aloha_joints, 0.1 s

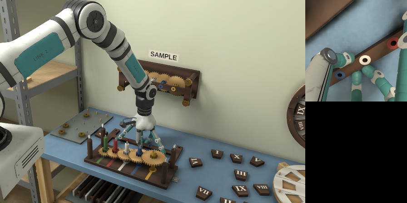R joints 33 58 84 1 38 -19, 566 -321 14, 0 1 -100, 97 -25 0, 20, tips 0 -18 146, 106 -35 135, 10 15 146, -10 15 146, -110 -36 132. Torso joints 778. Base. Camera -422 -462 688, 90 10 -43, 14 -99 6
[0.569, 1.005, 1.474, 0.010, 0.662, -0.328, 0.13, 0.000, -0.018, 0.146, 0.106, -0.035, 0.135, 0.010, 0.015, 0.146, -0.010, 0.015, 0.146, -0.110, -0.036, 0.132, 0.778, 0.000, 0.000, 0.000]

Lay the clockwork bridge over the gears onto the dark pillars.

[0.569, 0.989, 1.482, 0.011, 0.667, -0.329, 0.03, 0.000, 0.003, 0.133, 0.102, -0.034, 0.138, 0.000, -0.001, 0.136, -0.001, 0.000, 0.135, -0.104, -0.034, 0.137, 0.778, 0.000, 0.000, 0.000]
